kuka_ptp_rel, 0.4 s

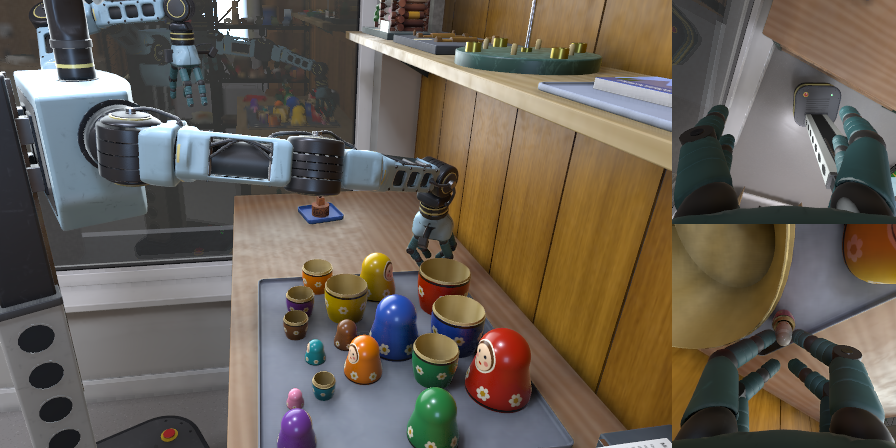R joints 85 35 -104 43 106 -62 -116, 654 -330 56, 21 13 -97, -52 85 0, 15, tips 19 -16 131, 19 15 131, -19 12 130, -19 -12 130. L joints 0 118 23 116 125 -96 124, 363 327 336, 0 0 -100, 0 -100 0, 112, tips 19 66 131, 19 -66 131, -19 -66 131, -19 66 131. Torso joints 706. Base. Camera -102 -1002 588, 53 74 -41, 82 -58 2

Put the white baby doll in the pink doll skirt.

R: PTP_REL {A1 -0.61, A2 -0.34, A3 0.26, A4 -0.64, A5 -0.06, A6 0.29, A7 -0.32}
R: GRIP(0.4)
